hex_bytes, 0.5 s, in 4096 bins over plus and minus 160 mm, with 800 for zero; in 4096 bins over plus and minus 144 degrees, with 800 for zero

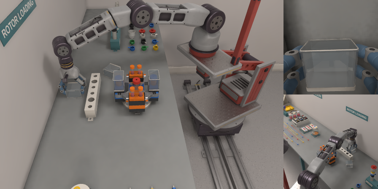R -351 754 854, 0 100 0, -100 0 -5, 69, tips 18 -44 147, 18 41 147, -18 42 147, -18 -43 147. Base. Camera 785, 0 68 73, 100 0 0

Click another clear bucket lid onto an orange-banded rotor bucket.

8027F26E980080780095D7FF95877480064D6F980064E6FF8009C46FB800800800
